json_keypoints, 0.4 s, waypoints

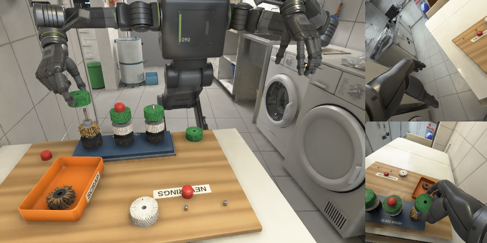R 459 -417 200, 8 33 -94, 97 -23 1, 33, tips 15 14 124, 15 79 125, 6 45 63, -10 41 57, -22 41 51. L 480 183 260, 0 0 -100, -100 0 0, 96, tips 15 12 123, 21 -106 124, 4 -106 125, -13 -107 122, -28 -104 102. Base. Camera 1025 -252 421, -85 18 -49, 20 98 1
{"right": {"points": [448.6, -456.2, 312.6, 432.9, -410.5, 199.7, 484.4, -422.7, 200.0], "thumb": [15.0, 13.8, 124.1], "index": [14.8, 78.8, 125.2], "middle": [6.5, 44.9, 62.9], "ring": [-10.0, 41.4, 56.6], "little": [-21.7, 41.0, 51.4]}, "left": {"points": [480.5, 183.2, 379.6, 422.5, 183.4, 259.7, 538.5, 183.4, 259.6], "thumb": [15.1, 12.0, 123.1], "index": [21.1, -105.7, 124.2], "middle": [4.0, -106.2, 125.3], "ring": [-12.5, -106.9, 121.5], "little": [-28.1, -104.4, 102.2]}, "base": [0.0, 0.0, 0.000]}

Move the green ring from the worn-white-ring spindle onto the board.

{"right": {"points": [491.1, -514.7, 273.3, 482.5, -470.5, 160.5, 519.2, -479.2, 160.6], "thumb": [16.1, 28.5, 122.2], "index": [16.2, 64.0, 123.3], "middle": [6.5, 45.1, 62.6], "ring": [-10.0, 43.5, 55.6], "little": [-21.7, 42.0, 50.4]}, "left": {"points": [480.9, 182.9, 379.3, 422.8, 183.1, 259.4, 538.8, 183.1, 259.3]}}
